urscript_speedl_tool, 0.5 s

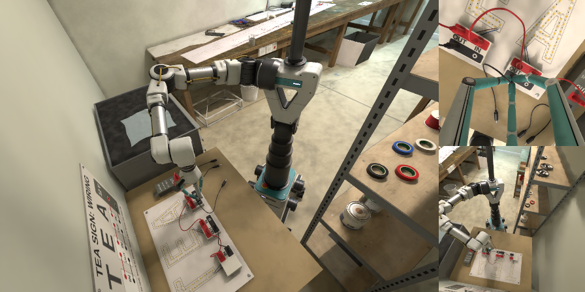R -182 766 439, -3 100 -5, -52 3 85, 3, tips 0 -8 198, 7 4 198, -7 4 198. Base. Camera 835, -8 72 69, 99 11 0

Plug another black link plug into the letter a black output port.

speedl(in_tool([-0.008, 0.003, 0.029, 0.00, 0.00, 0.00]), a=5)
rq_move(192)
set_thumb([0.000, 0.041, -0.021])
set_index([-0.050, -0.029, -0.034])
set_middle([0.051, -0.030, -0.034])
set_base([0.000, 0.000, 0.000])
